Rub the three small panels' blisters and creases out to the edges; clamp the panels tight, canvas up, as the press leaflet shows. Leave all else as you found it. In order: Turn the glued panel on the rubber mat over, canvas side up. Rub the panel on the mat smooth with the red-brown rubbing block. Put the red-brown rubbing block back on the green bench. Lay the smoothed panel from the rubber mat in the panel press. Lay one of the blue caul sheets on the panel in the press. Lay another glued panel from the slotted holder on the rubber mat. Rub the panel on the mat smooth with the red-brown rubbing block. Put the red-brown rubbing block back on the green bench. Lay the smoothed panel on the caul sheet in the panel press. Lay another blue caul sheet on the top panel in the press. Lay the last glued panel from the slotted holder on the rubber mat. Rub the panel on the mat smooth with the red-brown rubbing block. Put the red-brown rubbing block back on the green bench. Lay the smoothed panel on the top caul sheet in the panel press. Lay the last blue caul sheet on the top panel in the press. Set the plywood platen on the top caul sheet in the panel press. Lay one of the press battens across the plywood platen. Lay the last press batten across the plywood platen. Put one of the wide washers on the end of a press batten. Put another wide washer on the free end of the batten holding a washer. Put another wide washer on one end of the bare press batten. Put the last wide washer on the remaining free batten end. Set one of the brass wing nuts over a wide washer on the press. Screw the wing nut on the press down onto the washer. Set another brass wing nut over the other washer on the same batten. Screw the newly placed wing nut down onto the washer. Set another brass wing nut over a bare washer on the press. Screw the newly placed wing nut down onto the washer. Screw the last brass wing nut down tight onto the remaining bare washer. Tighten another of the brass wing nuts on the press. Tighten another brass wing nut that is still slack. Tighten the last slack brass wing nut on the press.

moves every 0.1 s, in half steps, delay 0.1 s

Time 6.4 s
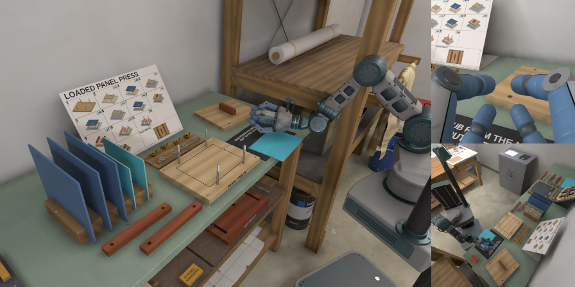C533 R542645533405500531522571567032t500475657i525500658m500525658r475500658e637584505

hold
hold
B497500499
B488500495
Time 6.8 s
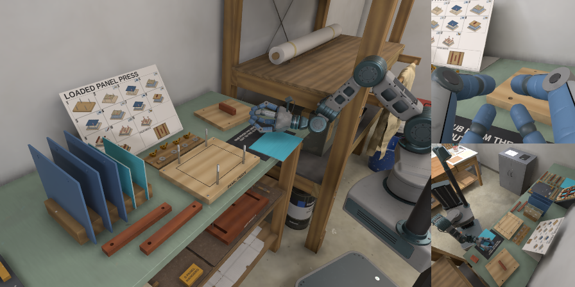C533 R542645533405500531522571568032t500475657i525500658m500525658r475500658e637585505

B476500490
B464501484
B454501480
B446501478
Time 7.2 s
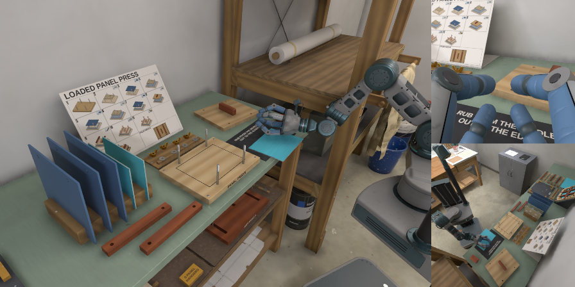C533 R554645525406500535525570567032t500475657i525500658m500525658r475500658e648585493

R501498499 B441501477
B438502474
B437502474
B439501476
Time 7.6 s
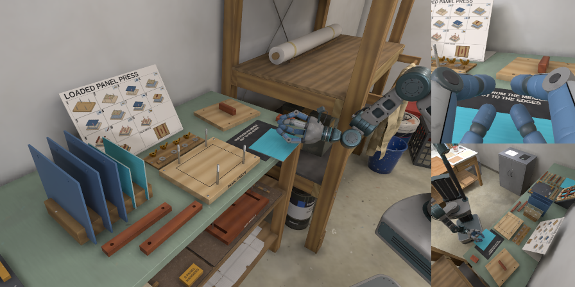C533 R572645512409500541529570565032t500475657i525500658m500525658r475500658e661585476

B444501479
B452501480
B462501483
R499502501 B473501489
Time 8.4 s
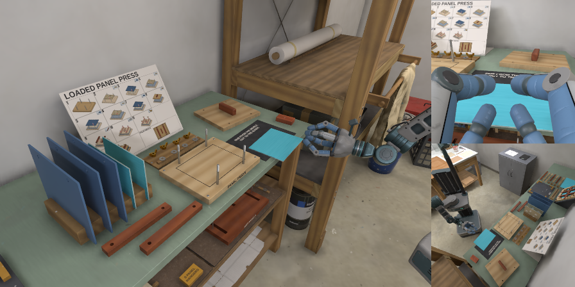C533 R591645493412500548534570562032t500475657i525500658m500525658r475500658e679585448

hold
R500512500
R500524500
R499530499
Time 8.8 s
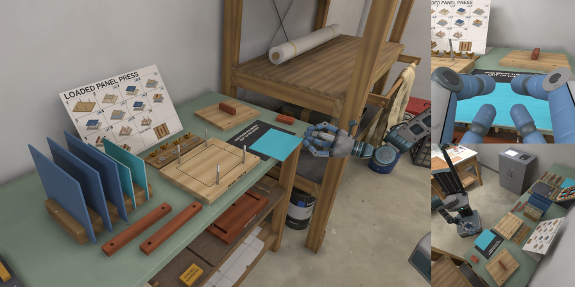C533 R591647493412500548534570562032t500475657i525500658m500525658r475500658e679587449

R499530499
R497530500
R499528501
R500528500
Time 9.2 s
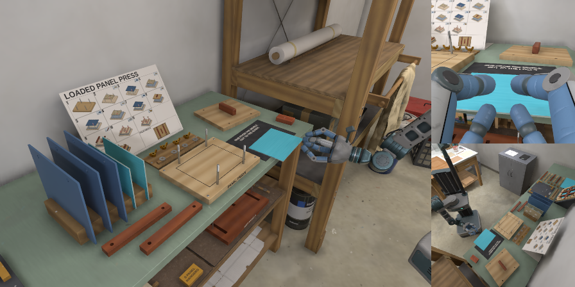C533 R591654493412500548534570562032t500475657i525500658m500525658r475500658e677593450

R500532500
R499548499
R499560499500498500500
R499544499
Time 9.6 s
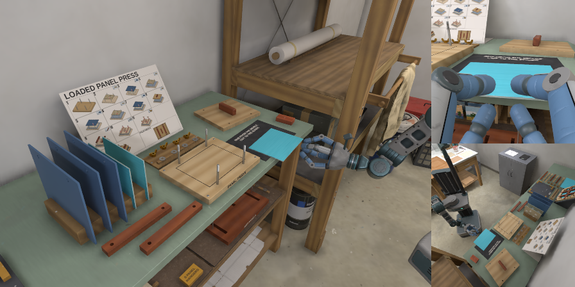C533 R590663493412500548534570562032t500475657i525500658m500525658r475500658e676603452

hold
hold
hold
R488500508
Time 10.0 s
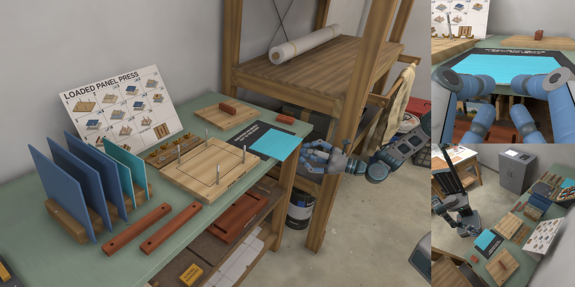C533 R590665493412500548534570563032t500475657i525500658m500525658r475500658e677605453

R477500513
R468500516
R471500516
R471500516
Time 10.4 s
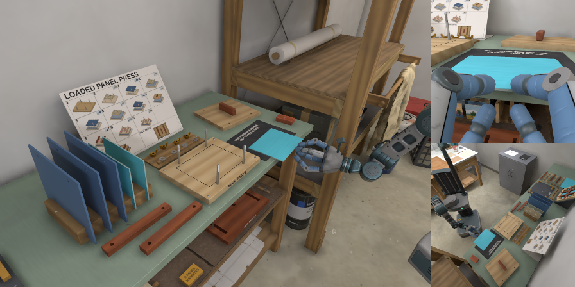C533 R585665496412500547533570563032t500475657i525500658m500525658r475500658e672605455

R473500515t500505500i495500500m500494500r505500500
R477500511
R486498508i495500500r505500500
R494498505t500505500i494500500m500494500r505500500
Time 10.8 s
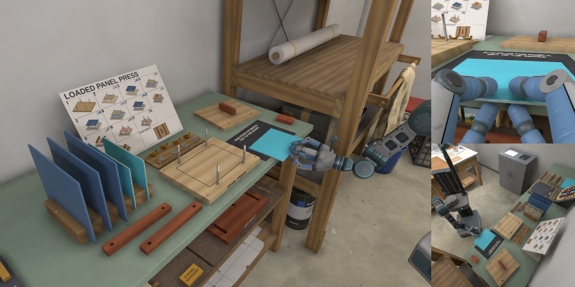C533 R580665499412500547533570563022t500479657i521500658m500520658r479500658e667605456

R499500501t500505500i495500500m500494500r505500500
Rt500505500i494500500m500494500r505500500
Rt500505500i494500500m500494500r505500500
Rt500501500i494500500m500494500r505500500
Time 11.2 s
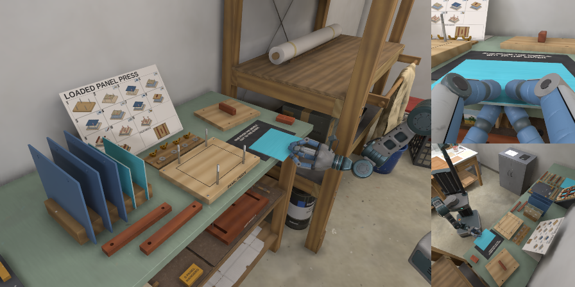C533 R580665499412500548534570563011t500484658i515500658m500514658r484500658e667604456

Rt500499500i499500500m500499500r506500500
Rt500505498i492500496m500492496r506500497
Rt500515492i478500487m500479487r519500488
Rt500523486i466500476m500468477r530500478
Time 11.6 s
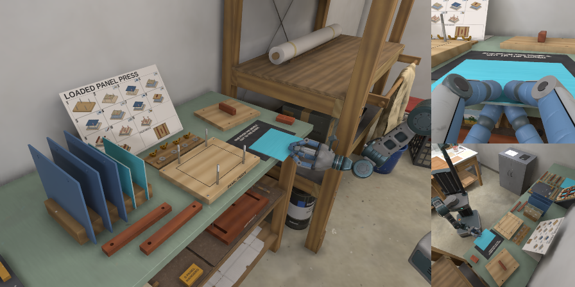C533 R580665499412500548534570563008t500485657i514500658m500513658r487500658e667604456

Rt500523485i464500473m500465473r533500475
hold
R503488497m500466474
R507468493t500521487
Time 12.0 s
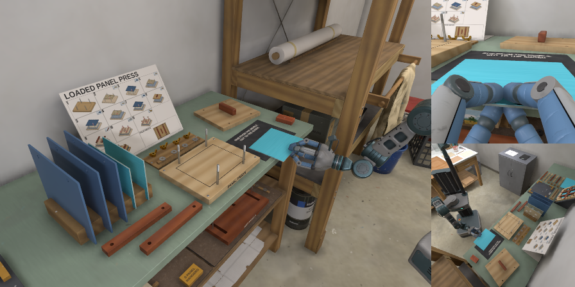C533 R580665499412500548534570562004t500488656i512500657m500511657r489500657e667604456

R510448493506500497500t500519488i469500477m500469477r529500479
R506438495514500492500t500515492i475500484m500475484r522500485
R501440499527500485500t500517490i472500480m500472480r526500482
R500448500543500476500t500519488i468500477m500469477r529500479
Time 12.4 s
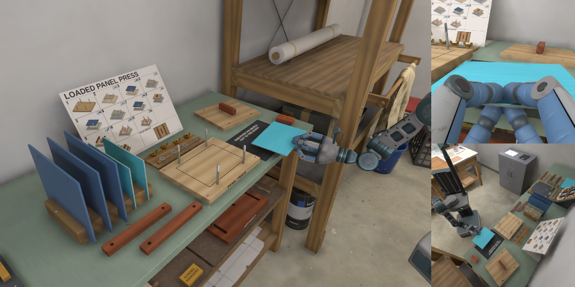C533 R581653497412500548538561569005t500488656i512500657m500511657r489500657e670592453

R500458500552500471500t500521487i465500474m500466474r532500476e517464468
R500460500556502469500
R499464499556502469500
R497468500556500469500
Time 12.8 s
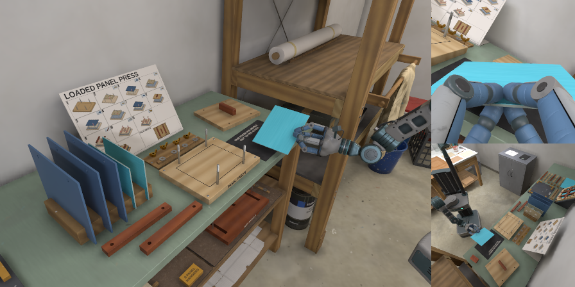C533 R581645497412500548547520586004t500488656i512500657m500511657r489500656e673585447

R500472500556502469500
R500474500556502469500
R499476499555502468500
R500480500555502468500
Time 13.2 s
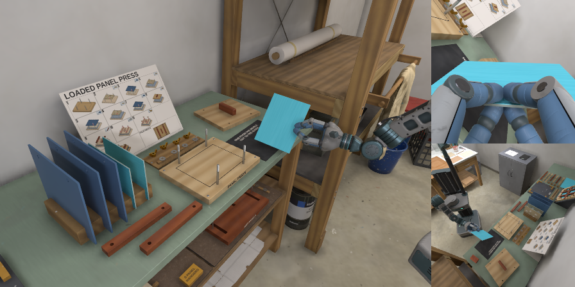C533 R581640497413500549548479585004t500488656i512500657m500511657r489500656e674583444

R500482500555504468500
R499486499555504468500
R497492497555504468500
R500498500553504466500
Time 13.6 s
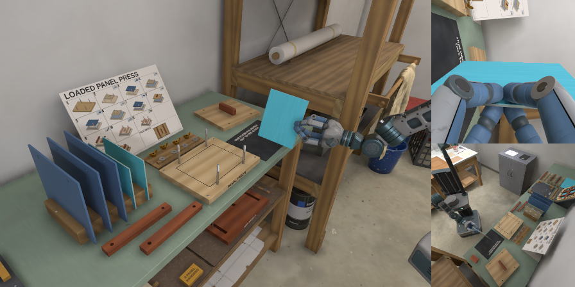C533 R581637497414500551538433563004t500488656i512500657m500511657r489500656e674580440

R499504501553504466500
R499508499553506466500
R499514499553506466500
R499518499552506465500
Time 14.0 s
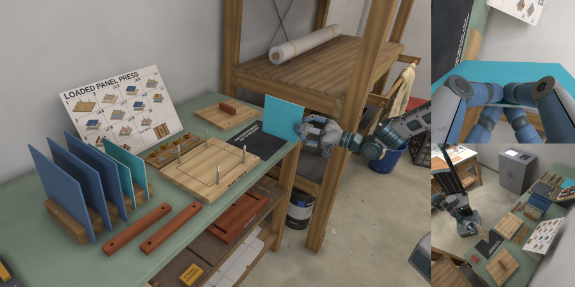C533 R580638497416500554519407530004t500488656i512500657m500511657r489500656e671580438

R499524501552508465500e478520482
R499522499552508465500
R499524499551510463500
R497526500549512462500
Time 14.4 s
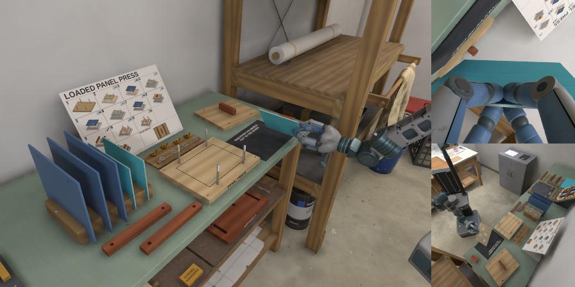C533 R580643497419500559494401492004t500488656i512500657m500511657r489500656e666585435

R496526498549512462500
R499526499548514461500
R499530499547516459500
R496532498547518459500m501466475
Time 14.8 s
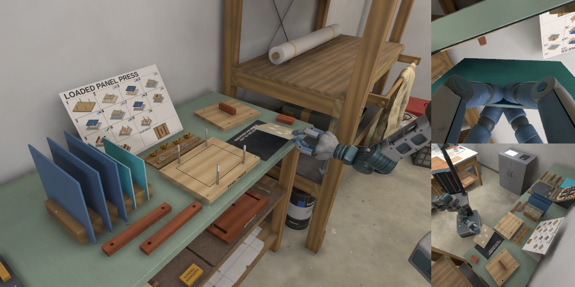C533 R580649497425501566464416460004t500488656i512500657m500511657r489500656e659593430

R499526499535516467500m501466475
R500514500516510485500m501466475
Ri465500473m501466474
Rm501466474
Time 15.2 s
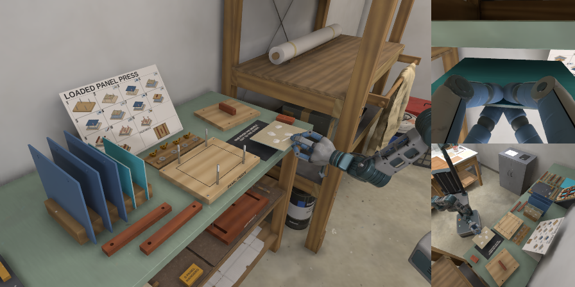C533 R580653497430500571449429451004t500488656i512500657m500511657r489500656e654598427

Rm501466474
R500502500m501466475
R500520500m501466475
R500540500m502466475
R500548500m502466475
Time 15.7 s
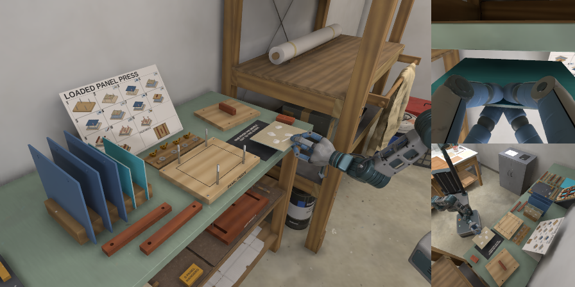C533 R580654497430500572450429451004t500488656i512500657m500511657r489500656e654600427

R501542501501500499500t500515491i473500481m501473482r525500483
R501534501t500505497i490500495m501490495r509500495
R500524500t500499500i501500500m500501500r499500500
R500512500t500497500i503500500m500503500r497500500
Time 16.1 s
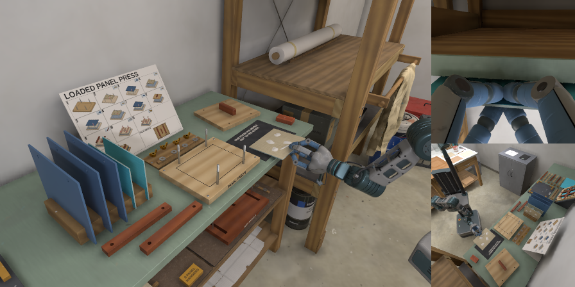C533 R580664497430500572449430451006t500487656i513500657m500512657r488500657e651609428

Rt500495500i505500500m500505500r495500500
Rt500489500i511500499m500512499r488500500
Rt500487501i512500499m500513499r487500500
Rt500493501i508500500m500508500r492500500
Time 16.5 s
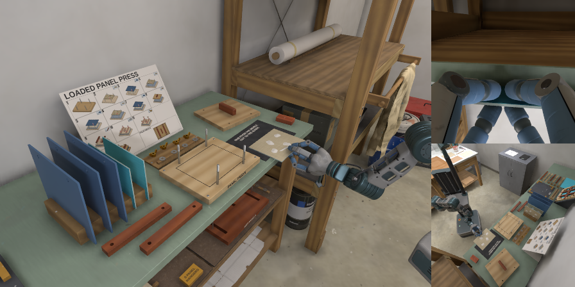C533 R580665497430500572449430451022t500479656i520500657m500520657r480500657e651610428

Rt500499500i502500500r498500500
Rt500502500m500499500
Rm500499500
hold
R507500490
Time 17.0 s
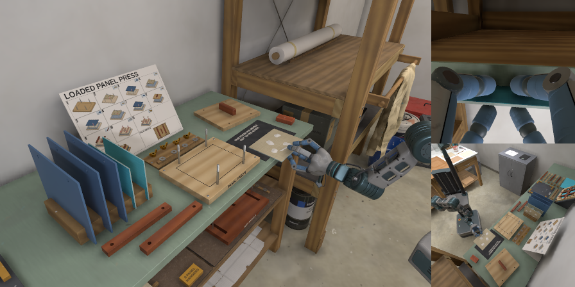C533 R580665497430500572449430451030t500475657i525500657m500525657r476500657e651610428

R523500475501498501500
R534492466t500497500i503500500m500503500r497500500
R531478468
R519456479t500489500i511500500m500511500r489500500
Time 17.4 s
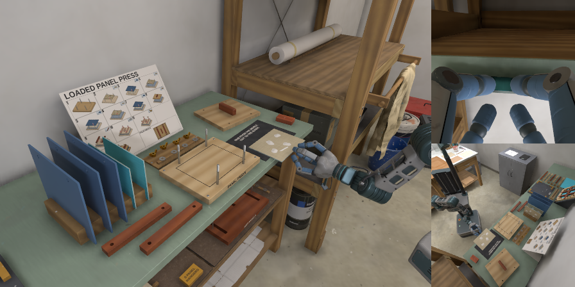C533 R585664492429500571450429450033t500474657i526500657m500526657r475500657e654609424

R510434490
R504418496499500501500t500489500i511500500m500511500r489500500
R500412500t500489500i512500500m500512500r488500500
R499410501t500490500i511500500m500511500r489500500
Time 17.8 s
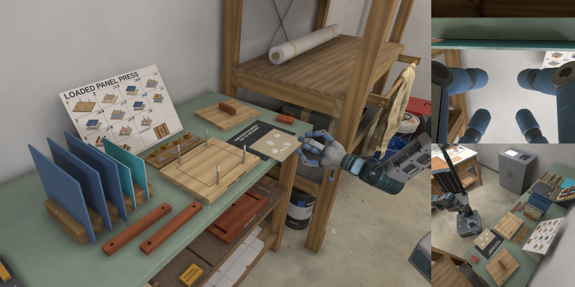C533 R587647490429500571450429450059t500460657i538500657m500538657r462500657e660593421

R500410500t500487500i514500500m500514500r486500500
R500430500
R500464500
hold
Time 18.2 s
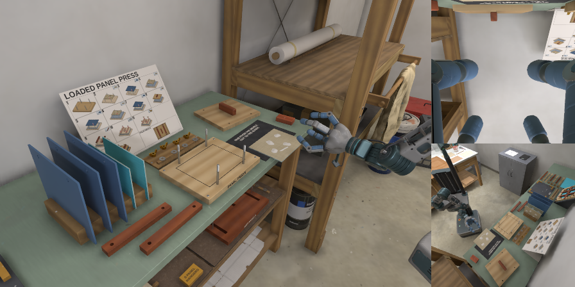C533 R587633490429500571450429450084t500448657i551500657m500551657r449500657e665581421

hold
hold
R501500501 B501500501
B507500506
B520500515
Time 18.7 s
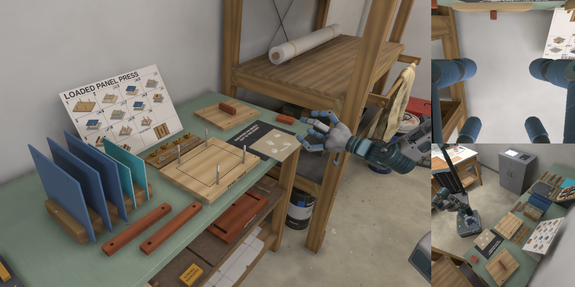C533 R586633490429500571451429450085t500448657i552500657m500552657r448500657e665581422

B534501527
R497502503 B545502537
B553502542
B558502543
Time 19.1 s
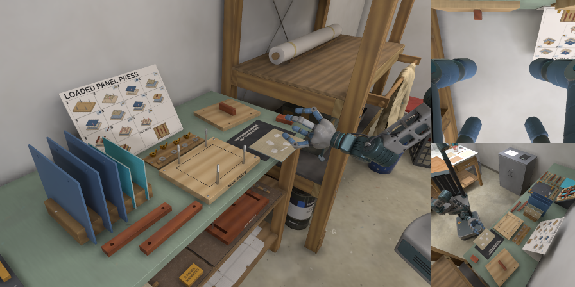C533 R567633496422500563456429445085t500448657i552500657m500552657r448500657e653581436

B559503543
B556502542
B550502535
B540501528
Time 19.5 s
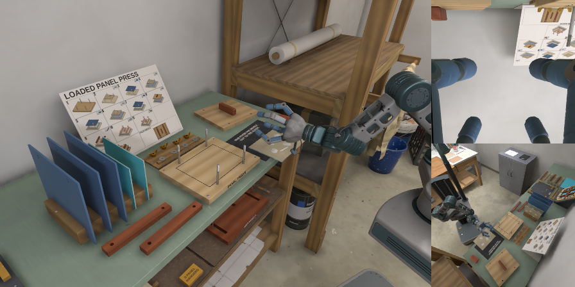C533 R543633502415500553463429440085t500448657i552500657m500552657r448500657e635581453

B527501520
B513501510
R503498500
hold
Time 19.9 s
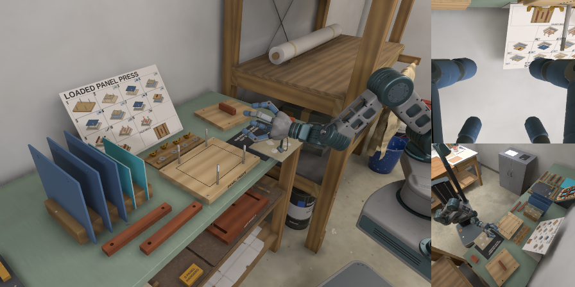C533 R535633503413500549465429439085t500448657i552500657m500552657r448500657e629581458

hold
R500500500
hold
hold
hold
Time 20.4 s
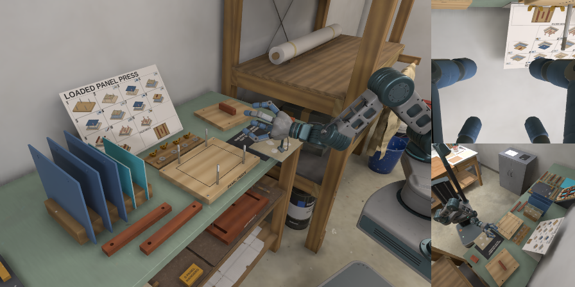C533 R536633503413500550465429439085t500448657i552500657m500552657r448500657e630581458

R518504522475502499500 B500500500
R534508542452504498500
R544510550442504497500
R541510547444506495500
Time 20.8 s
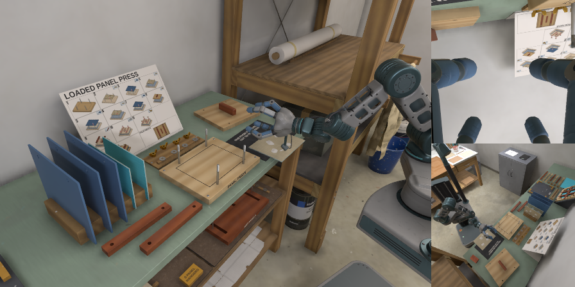C533 R541635510415514550463415461086t500448657i552500657m500552657r448500657e638572464

R541510547445510494500
R544510550442512491500
R545510551441514490500
R545510554442518488500
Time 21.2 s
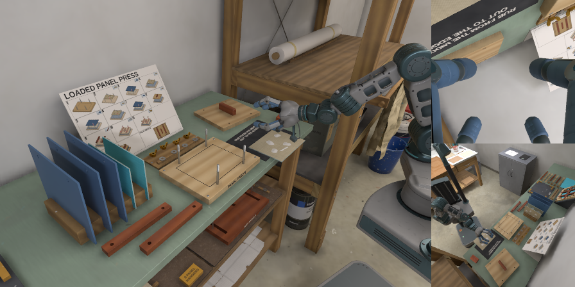C533 R550638521421539546457410502086t500448657i552500657m500552657r448500657e651564471

R544510552444520487500
R542510551447522484500
R542510551451524483500
R539512551454526480500
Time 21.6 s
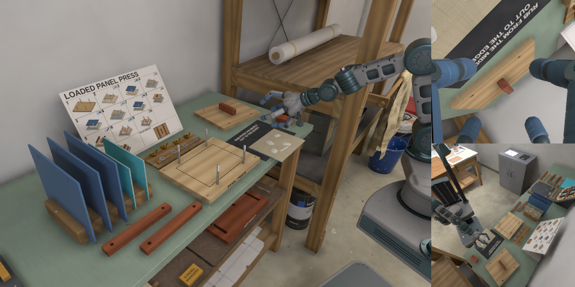C533 R560641532433563539452423542086t500447657i552500657m500552657r448500657e657562475

R539514551455528479500
R539512551457528477500
R539512551460528475500
R539514551463530472500
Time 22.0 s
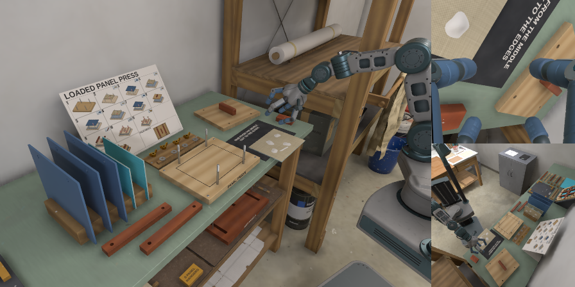C533 R567643541449581529452446569086t500447657i552500657m500552657r448500657e654564480

R538514549466530472500
R538512549468530469500
R538512549470530468500
R537514548473530465500
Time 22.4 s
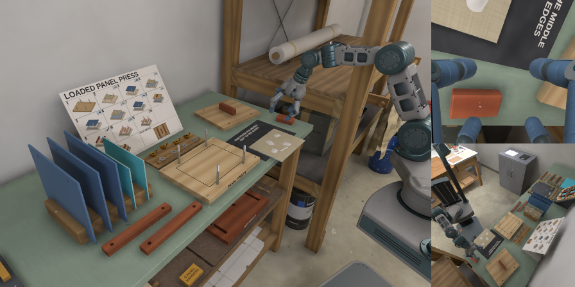C533 R577646553476596513463478590086t500447657i552500657m500552657r448500657e642571494

R538514549474528464500
R534512545477526467500
R519510526485516478500
hold
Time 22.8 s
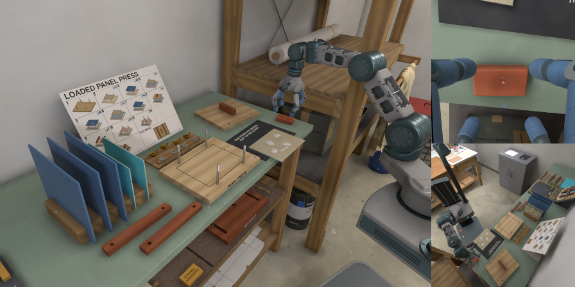C533 R584649561499600500477500597086t500447657i552500657m500552657r448500657e630582505

R501500499
R500500500501500499500
hold
hold
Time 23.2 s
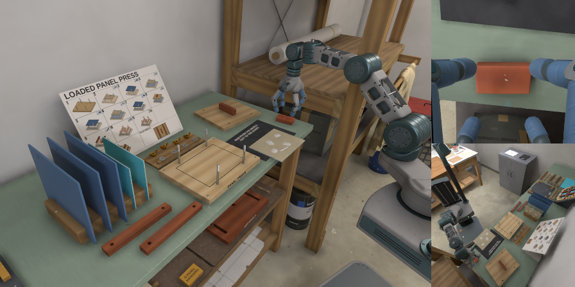C533 R584649561500600500478500597086t500447657i552500657m500552657r448500657e629582504

hold
R500522494
R500544492501500501500e511504500
R500552494
